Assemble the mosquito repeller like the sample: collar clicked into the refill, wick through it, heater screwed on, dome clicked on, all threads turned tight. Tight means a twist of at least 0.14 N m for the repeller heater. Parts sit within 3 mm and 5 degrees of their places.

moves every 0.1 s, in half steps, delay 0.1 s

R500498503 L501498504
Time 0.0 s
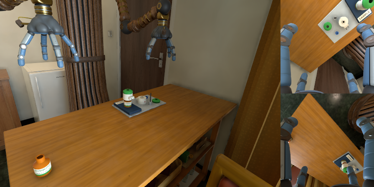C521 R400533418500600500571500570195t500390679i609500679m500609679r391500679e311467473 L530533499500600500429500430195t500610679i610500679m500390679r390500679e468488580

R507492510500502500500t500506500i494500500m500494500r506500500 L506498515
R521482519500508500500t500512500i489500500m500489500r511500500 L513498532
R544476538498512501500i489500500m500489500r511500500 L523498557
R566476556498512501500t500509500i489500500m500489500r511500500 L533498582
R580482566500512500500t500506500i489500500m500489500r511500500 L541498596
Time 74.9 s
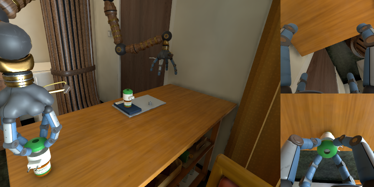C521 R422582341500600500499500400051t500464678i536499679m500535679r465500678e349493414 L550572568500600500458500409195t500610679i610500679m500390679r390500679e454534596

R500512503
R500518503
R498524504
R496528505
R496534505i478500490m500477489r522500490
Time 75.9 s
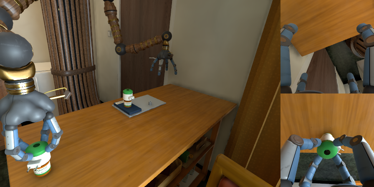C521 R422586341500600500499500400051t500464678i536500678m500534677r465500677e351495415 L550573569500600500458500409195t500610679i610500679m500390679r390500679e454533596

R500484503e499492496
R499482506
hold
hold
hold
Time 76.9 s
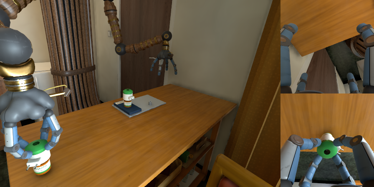C521 R423584341500600500499500400051t500464678i536500678m500535678r465500678e350494414 L550572568500600500458500409195t500610679i610500679m500390679r390500679e454533596

Rt500499500i501500500m500501500r499500500
Rt500499500i501500500r499500500
Rt500498500i502500500m500501500r499500500
R497490502t500498499m500502499r498500499
R497478502t500494500i505500500m500506500r494500500
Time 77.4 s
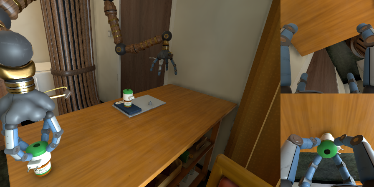C521 R423585341500600500499500400056t500462679i538500678m500537678r463500678e350494414 L550572568500600500458500409195t500610679i610500679m500390679r390500679e454533596

R498462504t500489500i511500500m500513500r488500500
R499440508t500486500i515500500m500516501r484500501
R497422517e477480492
R495416528t500494500e471480493
R492416537m500503500e469484497
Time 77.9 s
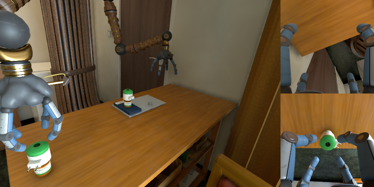C521 R422575342500600499499499400081t500449679i550500678m500550679r450500678e345492414 L550572568500600500458500409195t500610679i610500679m500390679r390500679e454533596

R492426537e473488500
R493438535e481490501
R495456528i501500500e490492500
R498474521
R496488512
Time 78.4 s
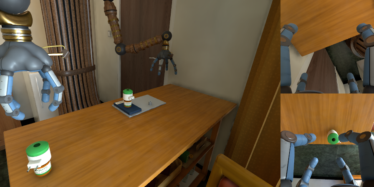C521 R421555351500600499499499400089t500445679i554500678m500554679r446500679e337489415 L550572568500600500458500409195t500610679i610500679m500390679r390500679e454533596

hold
hold
R500498503
hold
hold
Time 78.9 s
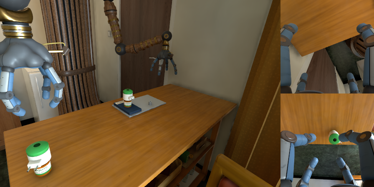C521 R420554352500600500499500400089t500445679i555500678m500554679r446500679e337489415 L550572568500600500458500409195t500610679i610500679m500390679r390500679e454533596

hold
hold
hold
hold
hold
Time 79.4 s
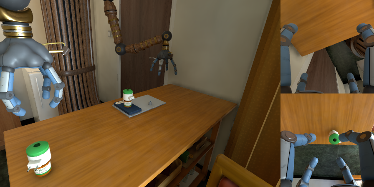C521 R420554352500600500499500400089t500445679i555500678m500554679r446500679e337489415 L550572568500600500458500409195t500610679i610500679m500390679r390500679e454533596

hold
hold
hold
hold
hold
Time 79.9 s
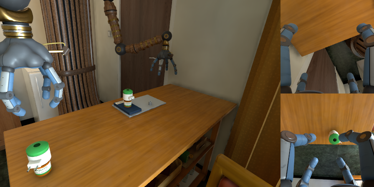C521 R420554352500600500499500400089t500445679i555500678m500554679r446500679e337489415 L550572568500600500458500409195t500610679i610500679m500390679r390500679e454533596

done
